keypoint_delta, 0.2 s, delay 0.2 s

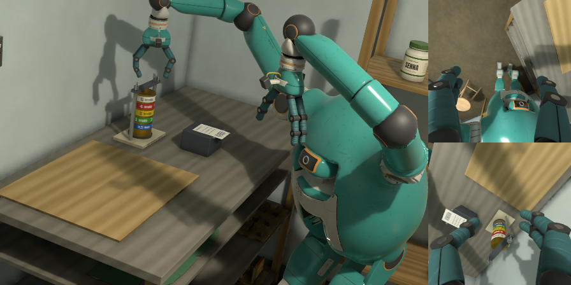R -94 667 2084, 2 100 -1, -98 1 -21, 69, tips 0 -44 146, 12 43 146, -12 43 147. L 243 570 1508, 0 100 0, -54 0 84, 126, tips 0 75 145, 12 -74 147, -12 -74 147. Base. Camera 1774, 6 39 92, 99 -15 0

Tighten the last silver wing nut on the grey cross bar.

done
